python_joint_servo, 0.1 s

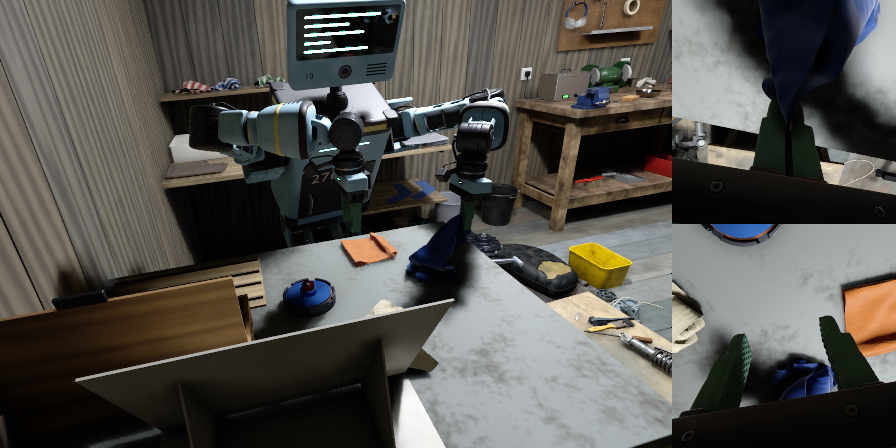R joints 147 31 -107 95 -67 86 157, 524 -151 178, 0 0 -100, -99 13 1, 55. L joints 137 26 -104 82 -74 80 -48, 590 125 129, 5 -8 -100, -98 19 -6, 2. Torso joints 361. Base. Camera 1285 -496 558, -84 34 -42, 40 91 -7
right.servo_j([2.565, 0.548, -1.869, 1.657, -1.178, 1.500, 2.740])
right.gripper.move(0.055)
left.servo_j([2.386, 0.454, -1.818, 1.429, -1.290, 1.399, -0.833])
left.gripper.move(0.002)
torso.move(0.361)
base.move(0.000, 0.000, 0.000)

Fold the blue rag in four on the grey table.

right.servo_j([2.538, 0.490, -1.862, 1.611, -1.186, 1.486, 2.753])
left.servo_j([2.358, 0.467, -1.844, 1.425, -1.311, 1.391, -0.855])
left.gripper.move(0.000)
base.move(0.000, 0.000, -0.001)
